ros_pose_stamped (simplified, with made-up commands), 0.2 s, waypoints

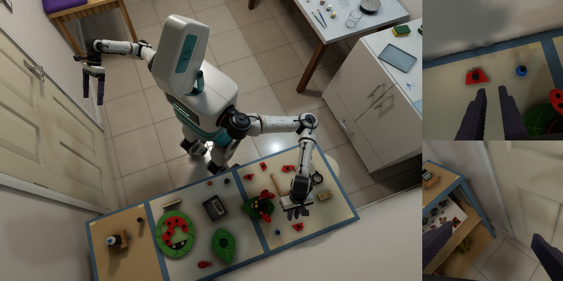R 368 -429 234, 68 34 -65, 12 -93 -36, 128. L 136 654 101, 20 30 -93, 84 -55 1, 21. Base. Camera 458 495 1339, -26 -28 -92, -67 74 -3
right_pose: {position: {x: 0.3678, y: -0.4289, z: 0.2335}, orientation: {x: -0.909, y: 0.014, z: -0.368, w: 0.193}}
right_gripper: {position: 0.1280}
left_pose: {position: {x: 0.1362, y: 0.6540, z: 0.1010}, orientation: {x: -0.865, y: -0.467, z: -0.164, w: 0.085}}
left_gripper: {position: 0.0206}
base: {forward: 0.0000, left: 0.0000, turn_left: 0.000}

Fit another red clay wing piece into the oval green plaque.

right_pose: {position: {x: 0.3678, y: -0.4290, z: 0.2334}, orientation: {x: -0.909, y: 0.015, z: -0.368, w: 0.193}}
left_pose: {position: {x: 0.1103, y: 0.6754, z: 0.0891}, orientation: {x: -0.872, y: -0.456, z: -0.159, w: 0.083}}
base: {forward: -0.0001, left: 0.0000, turn_left: 0.000}
